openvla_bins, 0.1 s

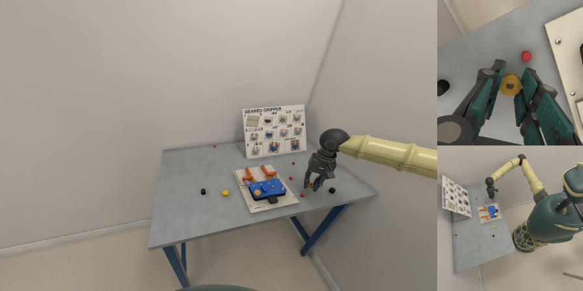R 415 171 655, 0 82 57, -88 -27 39, 24. Base. Camera 577, 0 -82 -57

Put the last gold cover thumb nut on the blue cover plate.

113 124 124 128 102 110 1 128 128 128
